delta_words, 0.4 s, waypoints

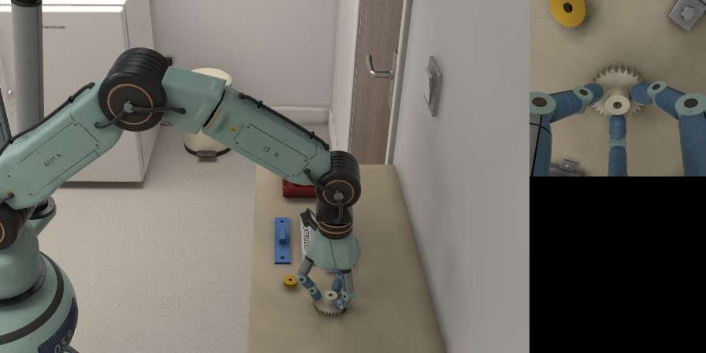R 120 861 910, 1 100 0, 100 -1 -1, 31, tips 0 -24 146, 20 12 146, -20 12 146. Base. Camera 890, 0 55 83, 100 0 0

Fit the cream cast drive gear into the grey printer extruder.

R down 1 close 8t500505501i497498501m503498501 B500500500
